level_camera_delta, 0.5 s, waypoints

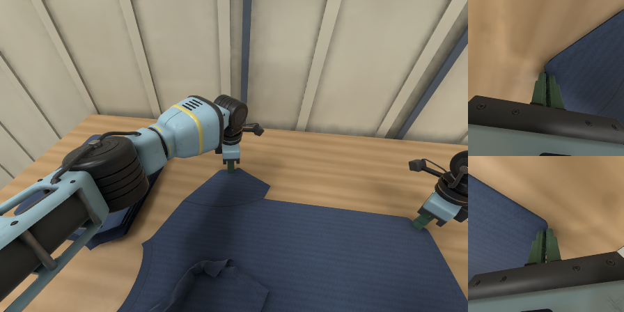R 472 493 281, 1 100 1, 80 -1 60, 4. L -10 493 472, 0 100 0, 6 0 -100, 4. Base. Head 8 43. Camera 1328, 0 68 73, 100 0 0

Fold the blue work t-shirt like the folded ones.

R497504497500500500496 L500504495500500501496 B500500500
